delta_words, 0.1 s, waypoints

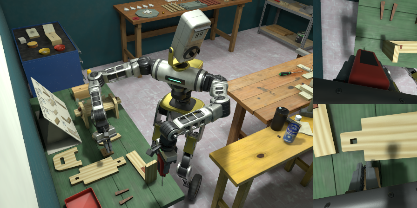R -240 1104 979, 18 95 -25, -81 0 -59, 7. L 42 933 737, -8 100 -3, -39 -1 92, 42. Base. Camera 1988, 1 63 78, 100 -1 0

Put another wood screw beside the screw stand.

R left 26 down 12 away 16 tipaway 0 close 2 L up 1 away 1 tipaway 0 close 10 B500500500
